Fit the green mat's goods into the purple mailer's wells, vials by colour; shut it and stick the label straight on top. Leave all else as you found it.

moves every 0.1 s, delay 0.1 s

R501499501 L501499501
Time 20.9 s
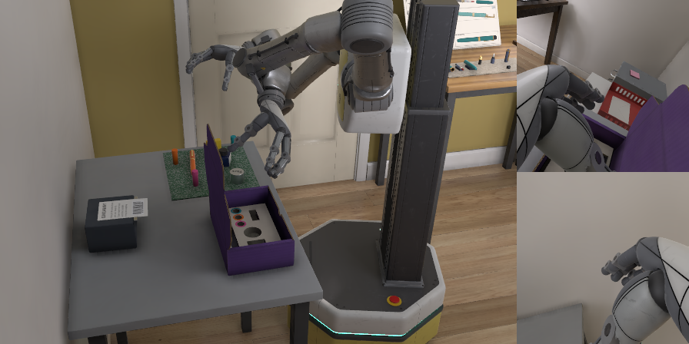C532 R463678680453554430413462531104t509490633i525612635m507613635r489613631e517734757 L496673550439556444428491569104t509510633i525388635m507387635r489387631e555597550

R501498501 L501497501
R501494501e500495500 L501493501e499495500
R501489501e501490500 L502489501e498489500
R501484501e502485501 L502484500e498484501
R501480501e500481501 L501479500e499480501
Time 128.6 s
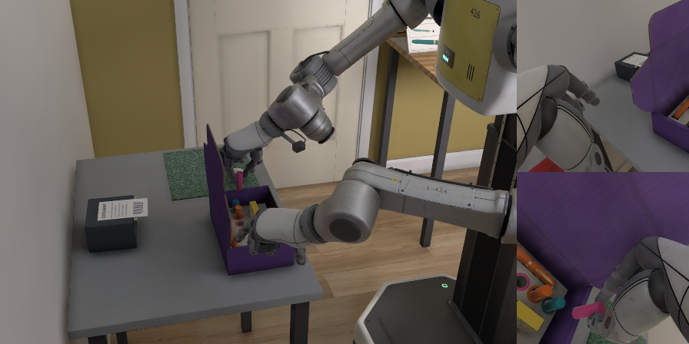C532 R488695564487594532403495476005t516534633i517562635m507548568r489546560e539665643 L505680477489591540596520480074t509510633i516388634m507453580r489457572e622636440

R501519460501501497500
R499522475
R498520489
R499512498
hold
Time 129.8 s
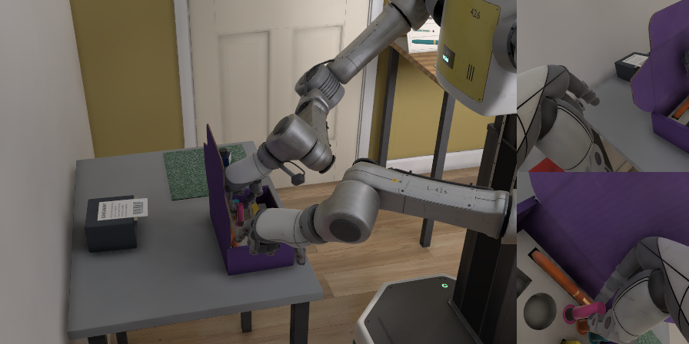C532 R488705549491594533403499477004t516534633i517562635m507548568r489546560e541664624 L505680477489591540596521480074t509510633i516388634m507453580r489457572e622636440

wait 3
R501502502
R501505502499500500500
R501505501
R501503501
R501505501
R501507501
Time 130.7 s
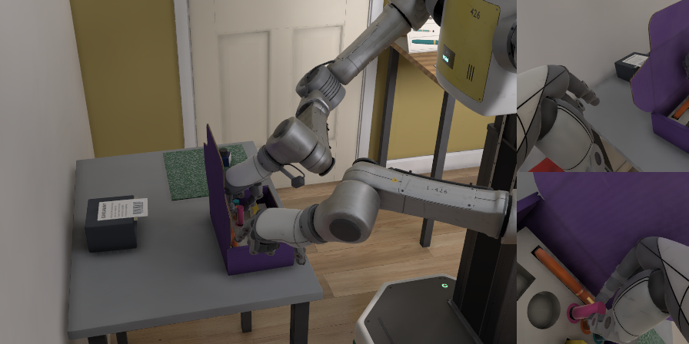C532 R489708549491594532403499477004t516534633i517562635m507548568r489546560e542665624 L505680477489591540596521480074t509510633i516388634m507453580r489457572e622636440

R501508501
R501508501
R501505501
hold
hold
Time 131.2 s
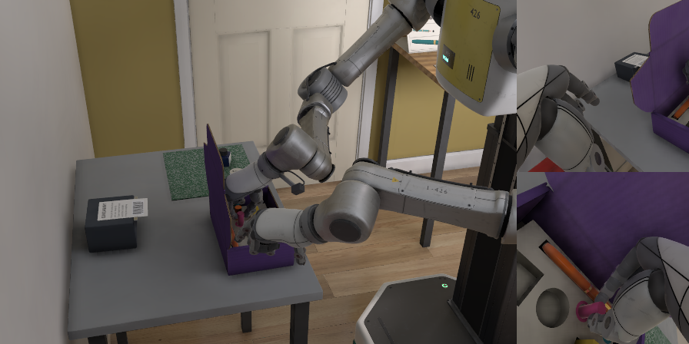C532 R489712549491594532403499477004t516534633i517562635m507548568r489546560e543667624 L505680477489591540596521480074t509510633i516388634m507453580r489457572e622636440

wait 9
Rt501507498i501494498
R501500501t500501500i500499500
Rt500499500i500501500
hold
Rt500499500i500501500
Rt500499500
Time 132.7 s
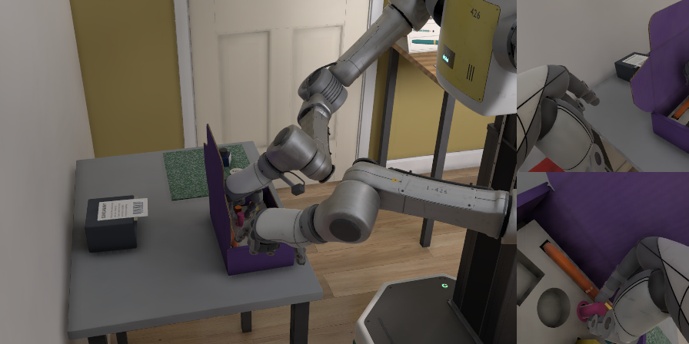C532 R489712549491594532403499477007t516533634i517564635m507548568r489546560e543667624 L505680477489591540596521480074t509510633i516388634m507453580r489457572e622636440

Rt500497500i500503500
hold
Ri499504500m500500502r500499503
Rt500501500m500497505r500499506
R502494501t499498500i499506500m500499507r500499506
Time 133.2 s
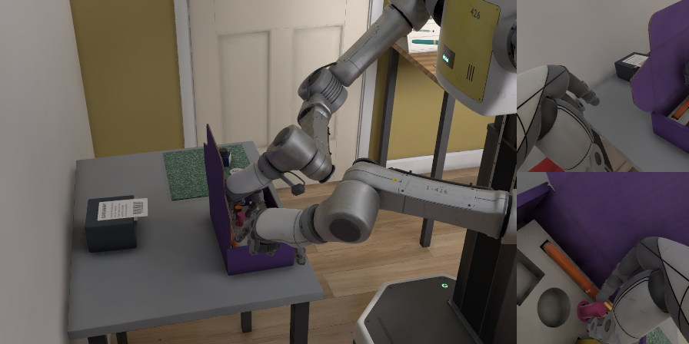C532 R489712549491594532403499477012t515530634i516568635m507547570r489545563e543667624 L505680477489591540596521480074t509510633i516388634m507453580r489457572e622636440

R502488502t499494500i500508500m500500504r500499506e495494500
R502482506500499501500t498490500i500510500m499500502r500499505
R502478513500498502500t498489500i500511500m499500502r500499504
R502479526499496504500t498489500i500511500
R501483541498494506500t498490500i500510500m500500505
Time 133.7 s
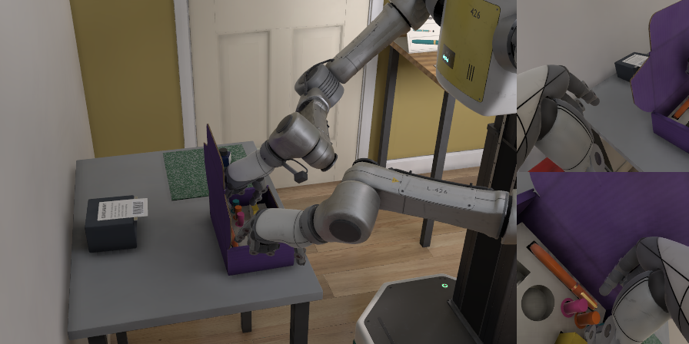C532 R489703554487594531404495474031t513518634i516583635m506547576r489544571e541666632 L505680477489591540596521480074t509510633i516388634m507453580r489457572e622636440

R500489550498494507500t499494500i500507500e498504558
R499495553498494505500e501501560
R498499553499495503500e505499557
R497502553500496500500e507497555
R496504552501497498500e508494550
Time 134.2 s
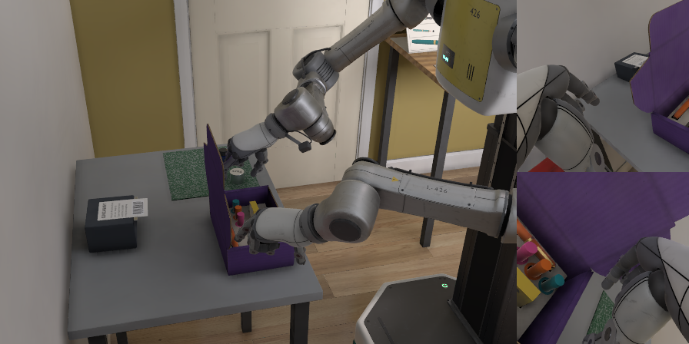C532 R488701581477594526407487464040t512512634i516590635m507547580r489544571e542666663 L505680477489591540596521480074t509510633i516388634m507453580r489457572e622636440

R496505552501497496500e508491547
R496507550502498494500e508489543
R496509547503499492500e507488536
R497510537502499493500e506490526
R498511526501500495500
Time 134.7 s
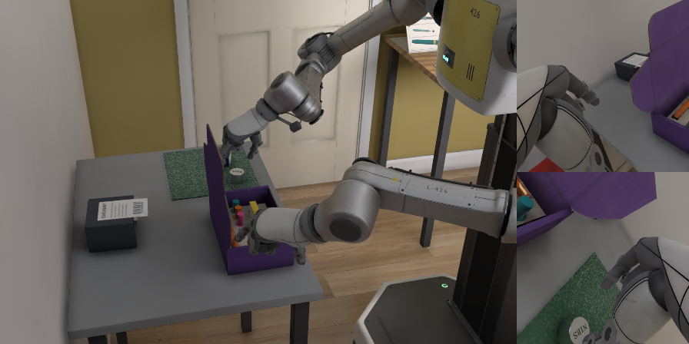C532 R486705605485595528408498461040t512512634i516590635m507547580r489544571e547661685 L505680477489591540596521480074t509510633i516388634m507453580r489457572e622636440

R500508514501500498500
hold
R501500501
hold
hold
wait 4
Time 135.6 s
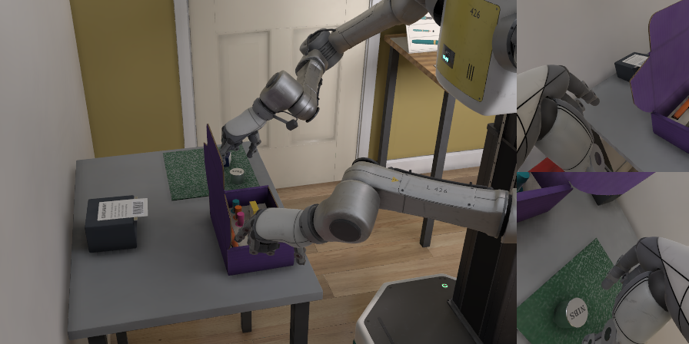C532 R486707609487595529408500461040t512512634i516590635m507547580r489544571e548661687 L505680477489591540596521480074t509510633i516388634m507453580r489457572e622636440

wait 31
R500507501t501504500i500497500
R500515501501500500500t501506500i500495500
R501519501i500495500
R500518501i500495500
R500516501i500495500
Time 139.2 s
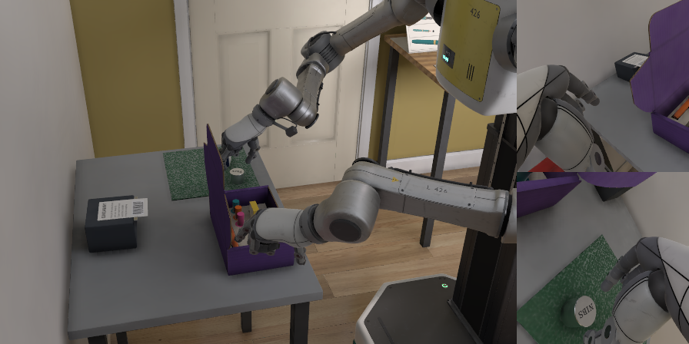C532 R486714609487595530408500461032t513517634i516585635m507547580r489544571e550664686 L505680477489591540596520480074t509510633i516388634m507453580r489457572e622636440

R501513501t500501500i500495500
R501507501t500502500i500495500
Rt501503500i500495500
Rt501503500i500495500
Rt501504500i500495500
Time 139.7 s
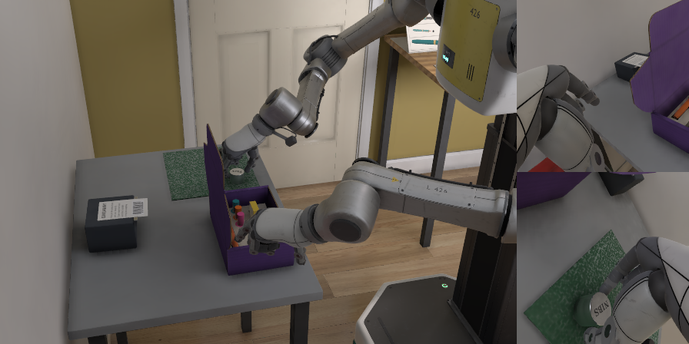C532 R485719609487594530408500461026t514520634i516578636m507547580r489544571e551665685 L505680477489591540596521480074t509510633i516388634m507453580r489457572e622636440

R501499501t501504500i500495500
Rt501504500i500495500
Rt500501500i500497499
Rt500506499i501493498m500500499r500500498
Rt500511498i501488497m500500496r500500497
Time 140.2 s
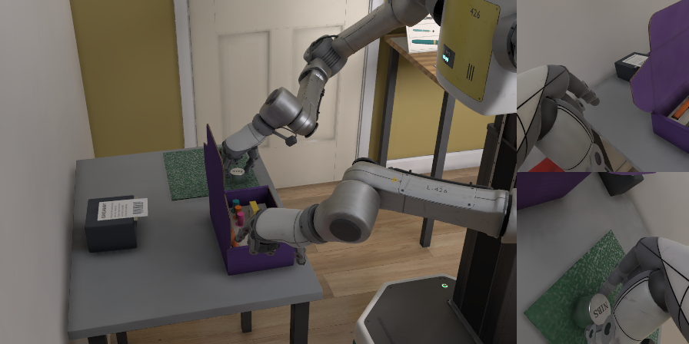C532 R485718609487595530408500461022t514522634i517574636m507547580r489544571e551665685 L505680477489591540596521480074t509510633i516388634m507453580r489457572e622636440

Rt501513497i501488497r500500497
Rt501514497i501488497m500500496r500500497
Rt501514498m500500497r500500497
Rt501513498m500500497r500500497
Rt501513498m500500497r500500497
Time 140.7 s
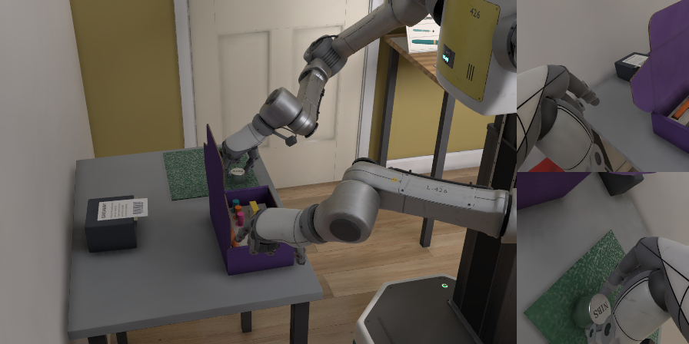C532 R485719609487595530408500461020t514523634i516573635m507547574r489544566e551665685 L505680477489591540596521480074t509510633i516388634m507453580r489457572e622636440

Rt501513497m500500497r500501497
Rt501513497i502488497m500500497r500501497
Rt501513497m500500497r500501497
Rt501513498m500501498r500501498
Rt500513498m500501498r500501499
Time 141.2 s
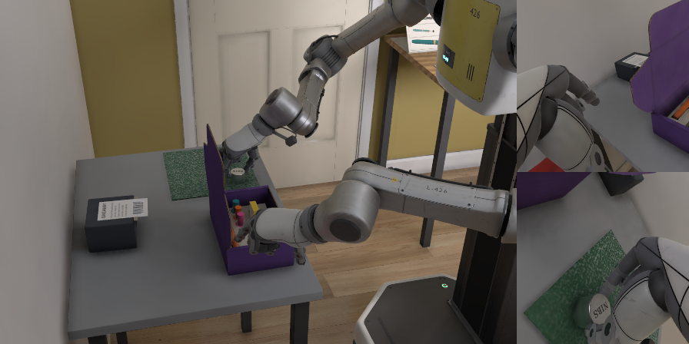C532 R485719609487595530408500461020t514523634i517573635m507547569r489545561e551665685 L505680477489591540596520480074t509510633i516388634m507453580r489457572e622636440

R502490497t500513498m500502499r500502499
R502478492500499501500t500513497e490492496
R504469480499498502500t500513497
R507467467498496503500t500513497
R509469457499495503500t500513497
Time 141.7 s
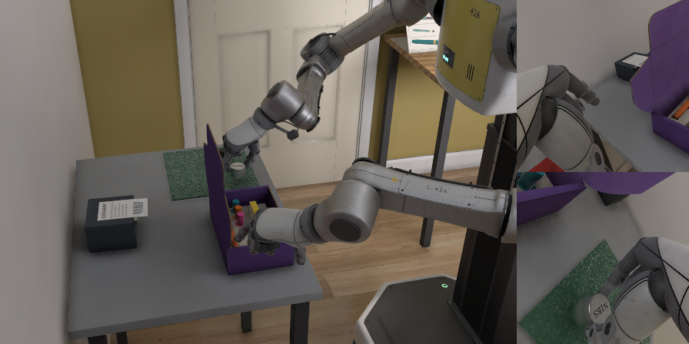C532 R486709602485595529409498459021t514523634i517573635m507549568r489547560e547663681 L505680477489591540596520480074t509510633i516388634m507453580r489457572e622636440

R510475453499495503500t500513498e483499464
R510481450499495502500t500513498e484499460
R510485448499496501500t500513498e486500456
R510490448500496500500t500513497e488500453
R510494447500496499500t500513497e490499451
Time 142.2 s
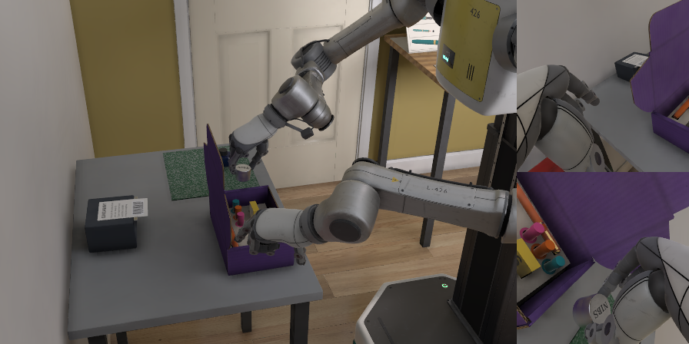C532 R491699579479594526413494452021t514523634i517573635m507549568r489547560e540663664 L505680477489591540596520480074t509510633i516388634m507453580r489457572e622636440

R509498447500497498500t500513497
R509502447501497497500t500513497
R508510450501497497500t500513497
R507518454501498498500t500513497
R504522467501499498500t500513498e505499466
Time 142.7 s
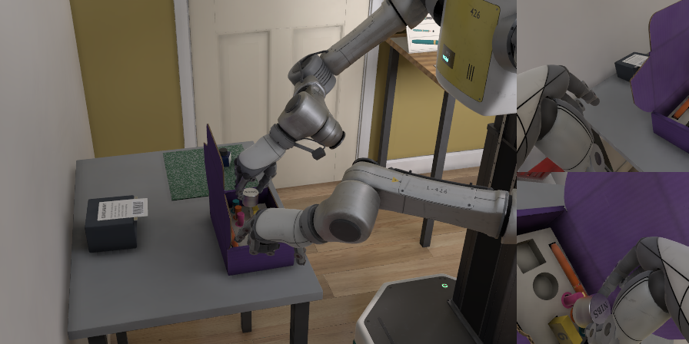C532 R495701547482595527416499446021t514523634i517573635m507549568r489547560e538663633 L505680477489591540596520480074t509510633i516388634m507453580r489457572e622636440

R502522482500499499500t500513498
R500515494t500513498
R501507500t500513497
Rt500513497
R500499502t500513497
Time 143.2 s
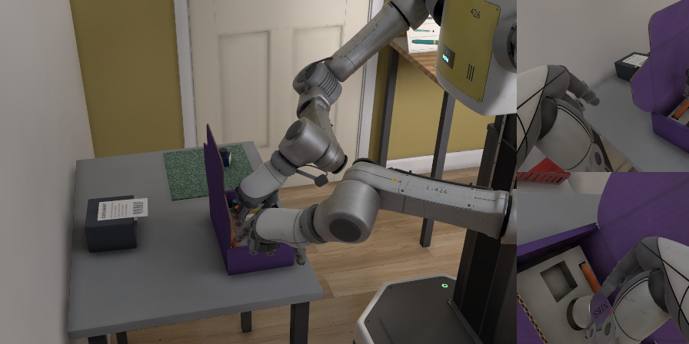C532 R496709540483595528416501446021t514523634i517573635m507549568r489547560e540664628 L505680477489591540596520480074t509510633i516388634m507453580r489457572e622636440

Rt500513497
Rt500513497
Rt500513497
Rt500513498
Rt500513498
Rt500513498
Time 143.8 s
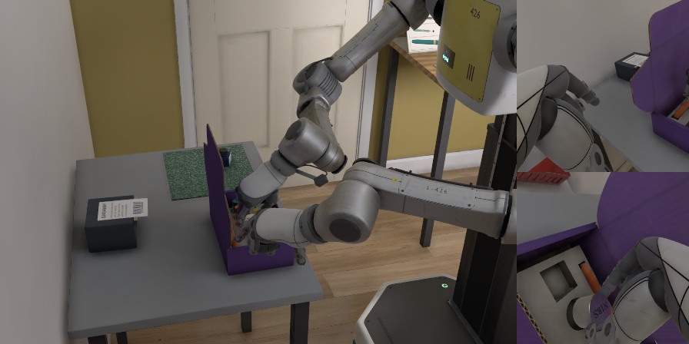C532 R496709540483595528416501445021t514523634i517573635m507549568r489547560e540664628 L505680477489591540596521480074t509510633i516388634m507453580r489457572e622636440

Rt500513497
Rt500513497
Rt500513497
Rt500513497
Rt500513497
Rt500513497
Rt500513498
Rt500513498
Rt500513498
Rt500513497
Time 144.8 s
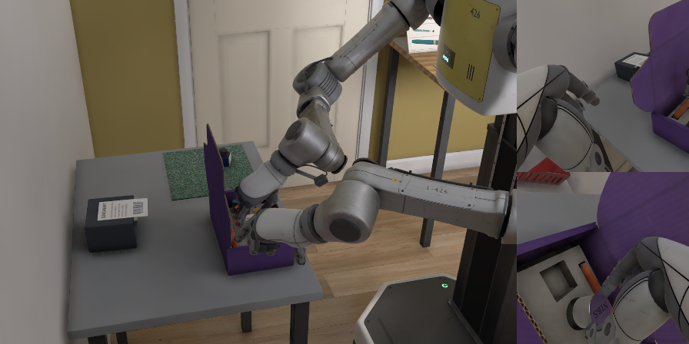C532 R496709540483595528416501446021t514523634i517573635m507549568r489547560e540664628 L505680477489591540596521480074t509510633i516388634m507453580r489457572e622636440

Rt500513497
R501501502499500500500t500513497
R501503502498500500500t500513497
R501504502t500513497
R501503501t500513497
R501505501t500513497
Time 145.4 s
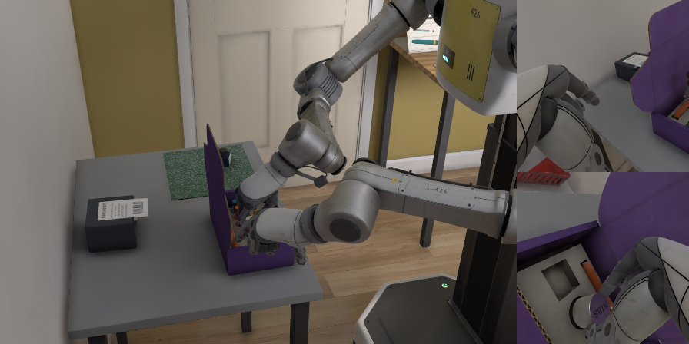C532 R496711540483595526416500446021t514523634i517573635m507549568r489547560e540665629 L505680477489591540596521480074t509510633i516388634m507453580r489457572e622636440

R501507501t500513498
R501508501t500513498
R501508501t500513498
Rt500513497
Rt500513497
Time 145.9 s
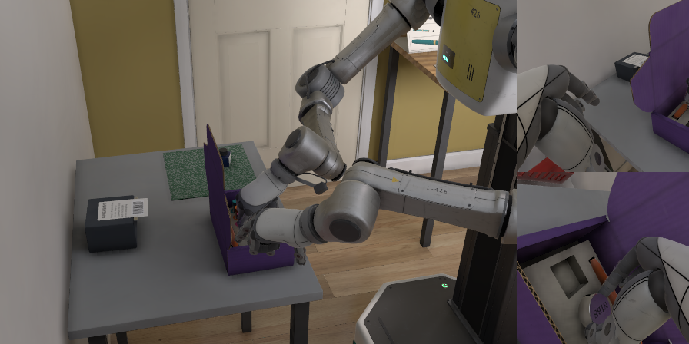C532 R496715540483595526416500446021t514523634i517573635m507549568r489547560e542666628 L505680477489591540596521480074t509510633i516388634m507453580r489457572e622636440

R500499502t500513497
Rt500513497
Rt500513497
R501499501t500513497
Rt500513497
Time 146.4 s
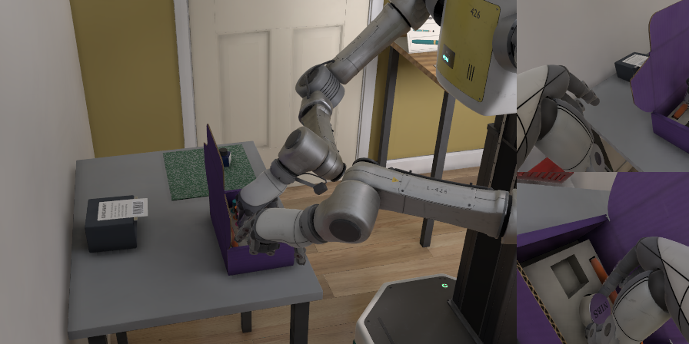C532 R496715540483595526416500445021t514523634i517573635m507549568r489547560e542666629 L505680477489591540596521480074t509510633i516388634m507453580r489457572e622636440

Rt500513497
Rt500513498
Rt500513498
Rt500513498
Rt500513497
